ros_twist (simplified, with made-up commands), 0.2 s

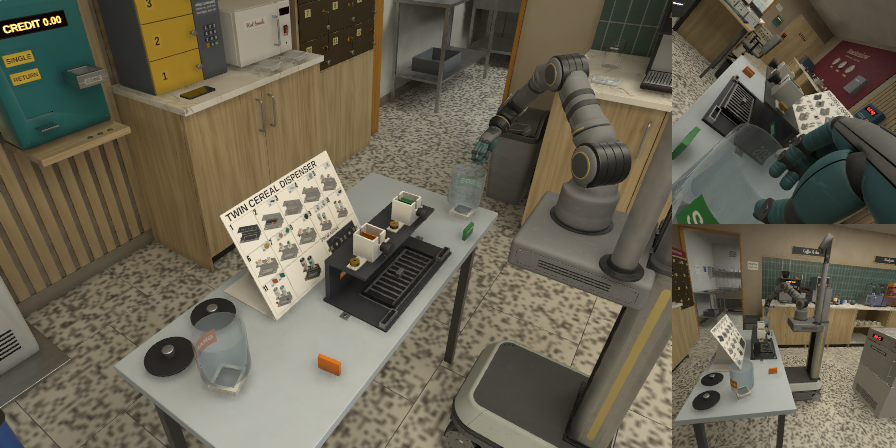R 402 -184 178, 9 34 -94, 23 91 35, 20, tips 13 23 105, 18 56 105, 3 55 105. Base. Camera -25 1184 887, 48 -66 -57, -81 -59 -1

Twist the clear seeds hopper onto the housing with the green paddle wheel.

twist: {linear: {x: 0.000, y: 0.000, z: -0.075}, angular: {x: 0.00, y: 0.00, z: 0.00}}
gripper: {position: 0.020}
thumb: {thumb_x: 0.000, thumb_y: 0.000, thumb_z: 0.000}
index: {index_x: 0.000, index_y: 0.000, index_z: 0.000}
middle: {middle_x: 0.000, middle_y: 0.000, middle_z: 0.000}
cmd_vel: {linear: {x: 0.000, y: 0.000}, angular: {z: 0.00}}
